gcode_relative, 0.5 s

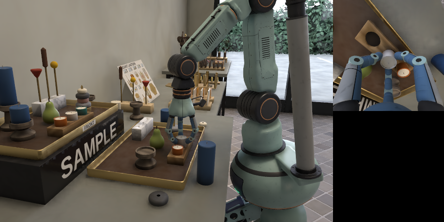R 265 76 64, -2 -1 -100, 6 100 -2, 31, tips 0 -24 146, 21 12 146, -21 12 146. Base. Camera 391 941 428, -8 -95 -29, -100 8 1

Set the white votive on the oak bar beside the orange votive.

G91 G1 X-0.3 Y0.1 Z-10.4 A0.0 B0.0 C0.0 S30.3
M100 (thumb) 0.0 -11.5 3.6
M100 (index) 14.4 9.1 6.7
M100 (middle) -12.9 7.7 5.8
